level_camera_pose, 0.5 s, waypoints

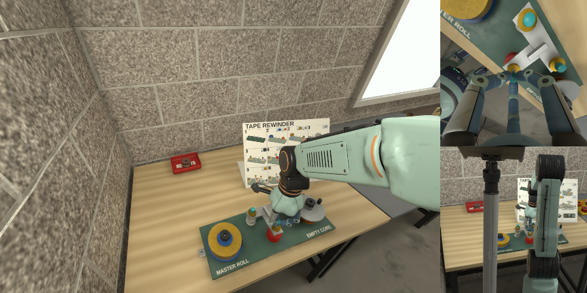R 188 518 311, 0 100 -1, 80 0 59, 10, tips 0 -12 146, 11 6 146, -12 7 146. Base. Camera 619, 0 58 81, 100 0 0
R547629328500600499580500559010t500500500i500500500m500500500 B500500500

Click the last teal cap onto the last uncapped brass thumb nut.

R547633328500600499580500559000t500509496i488494493m512494494
